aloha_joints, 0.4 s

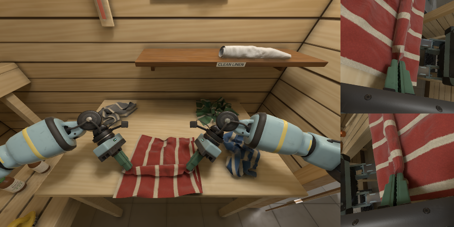R joints 99 42 -82 105 -61 71 -26, 399 -74 834, -45 60 -66, 83 0 -57, 2. L joints 91 51 -70 104 -61 82 -33, 401 157 833, -47 -59 -66, -82 1 57, 2. Torso joints 354. Base. Head 0 42. Camera 216 0 1262, 74 0 -67, 0 -100 0
[1.580, 0.898, -1.221, 1.821, -1.062, 1.429, -0.574, 0.02, 1.734, 0.738, -1.426, 1.830, -1.058, 1.231, -0.447, 0.02, 0.354, 0.000, 0.000, 0.000, -0.002, 0.732]

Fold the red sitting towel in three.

[1.572, 0.916, -1.217, 1.854, -1.102, 1.395, -0.590, 0.01, 1.747, 0.748, -1.447, 1.854, -1.091, 1.193, -0.457, 0.01, 0.356, 0.000, 0.000, 0.000, -0.004, 0.732]
